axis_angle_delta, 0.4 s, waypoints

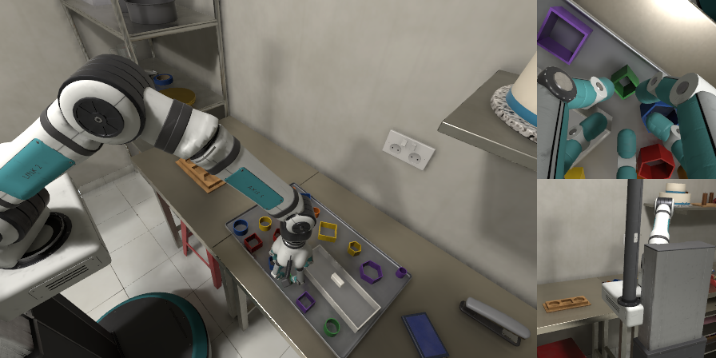R 529 -343 887, 0 0 -100, 31 95 0, 39, tips 0 -30 147, 25 -8 147, 15 21 147, -15 21 147, -25 -8 147. Base. Camera 230 -568 1595, 49 53 -69, 76 -65 3

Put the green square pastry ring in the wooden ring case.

position: -0.1 0.1 0.1; rotation: 0.42 -0.31 0.85 0.7; gripper: 3.6; thumb: 0.0 0.5 0.1; index: -0.1 0.0 -0.1; middle: 0.0 0.0 0.0; ring: 0.0 -0.1 0.0; little: 0.1 0.0 -0.1
